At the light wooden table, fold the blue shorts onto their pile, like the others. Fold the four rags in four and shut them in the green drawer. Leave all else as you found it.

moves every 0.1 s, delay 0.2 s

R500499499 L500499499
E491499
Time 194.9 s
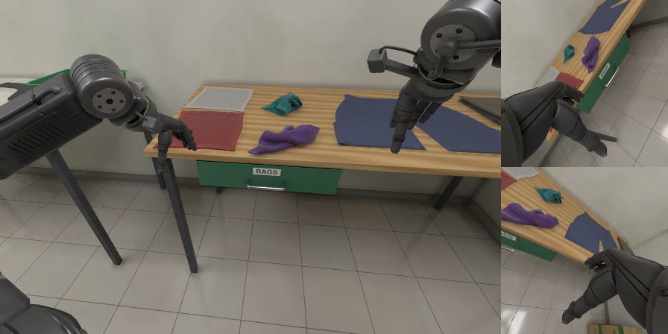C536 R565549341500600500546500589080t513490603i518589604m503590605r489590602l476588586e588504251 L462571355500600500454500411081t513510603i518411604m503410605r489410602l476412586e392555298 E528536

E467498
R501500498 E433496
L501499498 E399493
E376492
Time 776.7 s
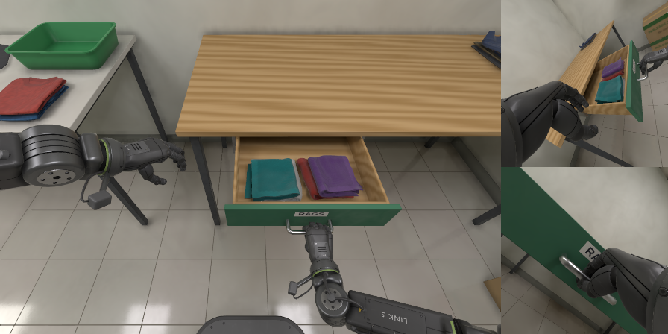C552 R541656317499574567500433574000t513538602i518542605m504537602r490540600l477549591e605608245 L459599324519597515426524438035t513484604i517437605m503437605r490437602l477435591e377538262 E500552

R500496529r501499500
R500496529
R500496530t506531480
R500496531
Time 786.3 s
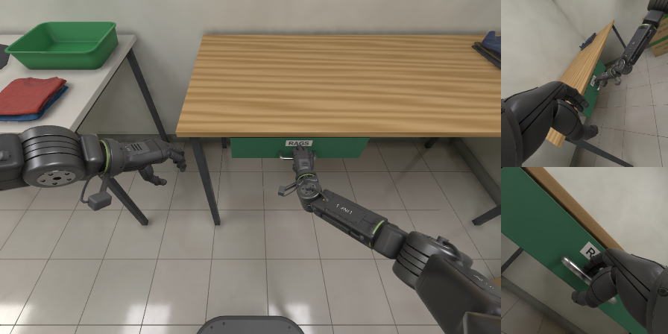C552 R541657381499574567500433574031t512518604i518561605m503562606r490561602l477563592e582609279 L459600323519597515426524438035t513484604i517437605m503437605r490437602l477435591e377538261 E500552

hold
R501497501m500513501
R501492497
R501487492
R501481486m500510501
R501478481m499504500
R501475477499499500500m500492499
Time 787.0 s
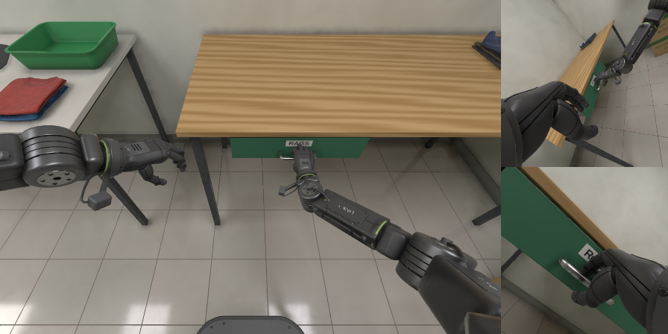C552 R541654379500574567500433574036t512518604i518561605m503572607r490561602l477563592e585608277 L459600323519597515426524438035t513484604i517437605m503437605r490437602l477435591e377538261 E500552

R502474474m500488498
R503473472497497500500m500489499
R506474471496496499500e531484489
R509475469495495499500e534479489
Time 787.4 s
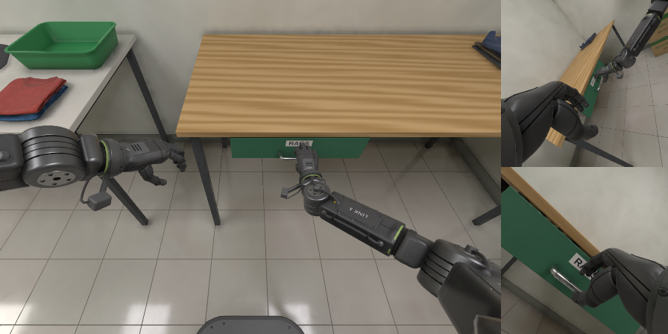C552 R541646371499575566499434575032t512518604i518561605m503565606r490561602l477563592e594606272 L459600323519597515426524438035t513484604i517437605m503437605r490437602l477435591e377538261 E500552

R512477468495495500500
R514478468495495500500
R516480468496495500500
R517482470496495500500
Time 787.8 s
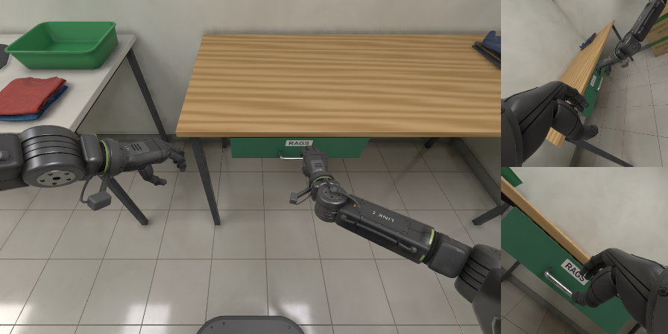C552 R544637360496579562494438578030t512518604i518561605m503561606r490561602l477563592e606598268 L459600323519597515426524438035t513484604i517437605m503437605r490437602l477435591e377538261 E500552

R517485472496496500500
R516488476496496500500
R513491479497497500500
R509495486
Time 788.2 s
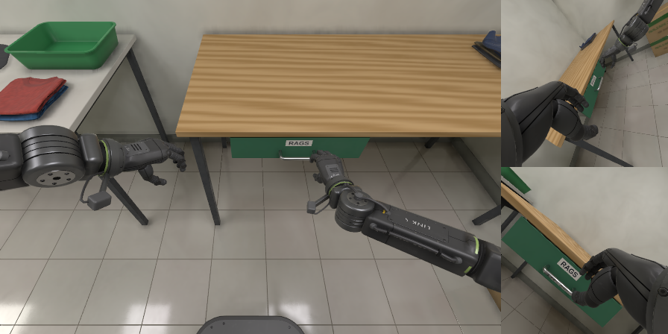C552 R549631350493582557490442581030t512518604i518561605m503561606r490561602l477563592e615590261 L459600323519597515426524438035t513484604i517437605m503437605r490437602l477435591e377538261 E500552

hold
hold
R500499500
hold
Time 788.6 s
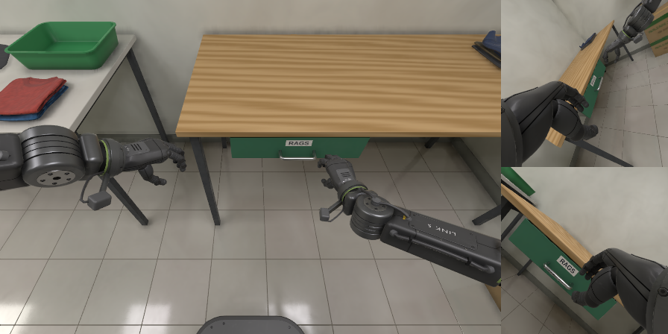C552 R552630346492583556488444582030t512518604i518561605m503561606r490561602l477563592e618587259 L459600323519597515426524438035t513484604i517437605m503437605r490437602l477435591e377538261 E500552

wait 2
E492495
E468482
E435463
E402444
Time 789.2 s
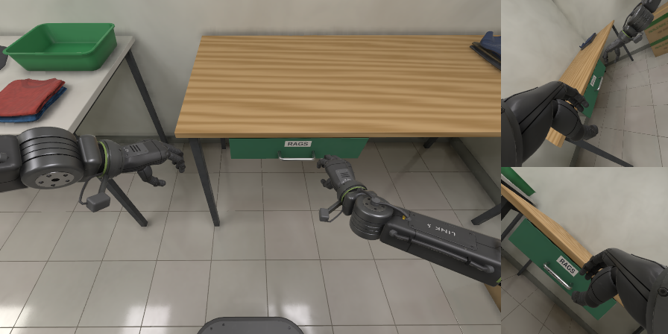C551 R548630347490583555486444581030t512518604i518561605m503561606r490561602l477563592e617588263 L456600322518597516428524435035t513484604i517437605m503437605r490437602l477435591e376538257 E498551

E381432
E378430
E393439
E425457
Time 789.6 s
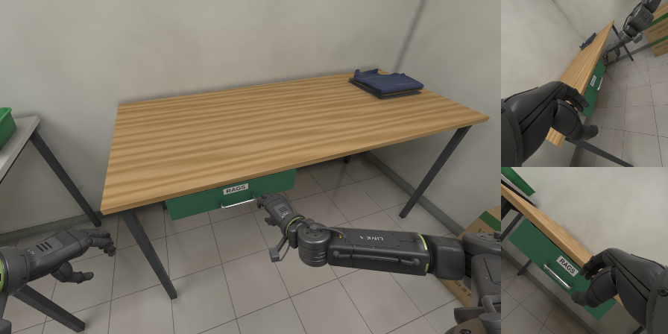C536 R494635353467583546452444568030t512518604i518561605m503561606r490561602l477563592e593593306 L422605291510597522462524411035t513484604i517437605m503437605r490437602l477435591e377543198 E473537

hold
hold
hold
hold
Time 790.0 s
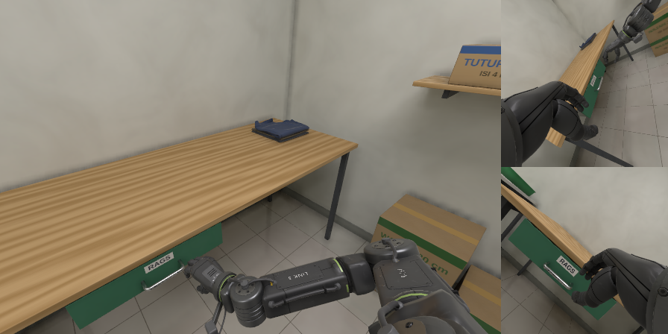C528 R463638347457583536437444553030t512518604i518561605m503561606r490561602l477563592e570596326 L409608268504597524486524404035t513484604i517437605m503437605r490437602l477435591e389546166 E458528

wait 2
R501498500t500499500i500501500m500501500r500501500l500501500
R502491502499504499500t500494500i500507500m500506500r500506500l500507500
R504482504499508498500t500488500i500512500m500512500r500512500l500512500
R505473508498513497500t500484500i500516500m500516500r500515500l500515498e494491508
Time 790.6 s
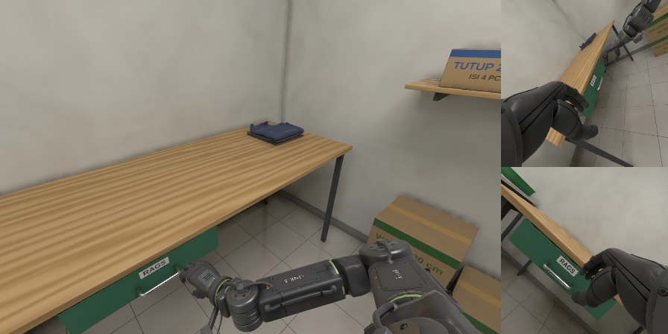C528 R462637347457583536437444554033t512516604i518562605m503563606r490563602l476565592e569596327 L409608267504597524487524404035t513484604i517437605m503437605r490437602l477435591e390546166 E458528

R507468511497515497500t500482500i500517500m500518499r500518500l500514496
R508467516497518497500t500482499i500515500m500518500r500517500l501510496
R509468520496519497500r500510500l501507497
R509470527496520497500i500506499r500506500l500506497
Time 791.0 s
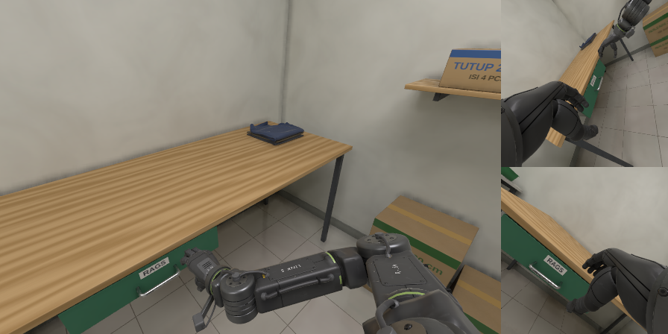C528 R465628351466585540445448565075t512496604i518583606m503584606r490584603l477582589e567593329 L409608267504597524487524404035t513484604i517437605m503437605r490437602l477435591e390546166 E458528

R507472533496520497500
R506475541496520498500
R504479546496519498500e479484515
R502483549496518498500e478466521
